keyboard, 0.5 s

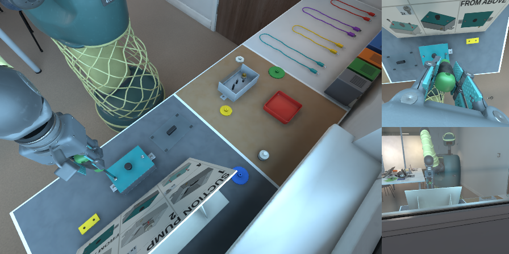R -237 419 133, 0 100 -1, -94 0 -34, 31. Camera 645, -1 89 46, 100 1 0

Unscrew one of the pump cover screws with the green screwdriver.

> d2 f1 s1 e62 x9
